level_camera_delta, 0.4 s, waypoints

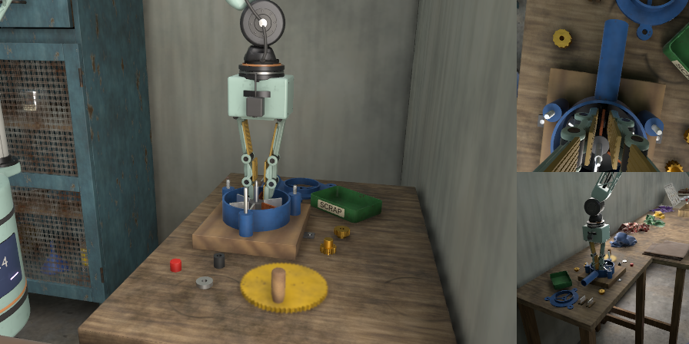R 6 330 924, 0 100 0, 97 0 -23, 17. Base. Camera 407, 0 30 95, 100 -1 0

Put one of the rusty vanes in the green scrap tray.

R500500500500500500483 B500500500
